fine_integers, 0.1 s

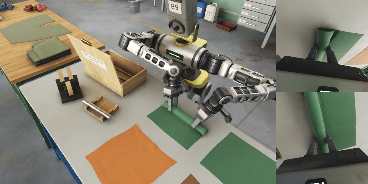R 327 159 19, 24 23 -94, 97 -11 22, 31. L 345 309 20, 18 -28 -94, 97 -11 22, 31. Base. Camera 1009 524 780, -56 -51 -66, -67 74 0
32748,15877,1919,-22746,-20909,-5269,3086,34455,30942,2036,21172,18326,-657,3063,0,0,0

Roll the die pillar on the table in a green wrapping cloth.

32726,15902,1826,-23045,-21518,-6635,3066,34451,30967,2038,20725,17657,410,3063,4,-3,1
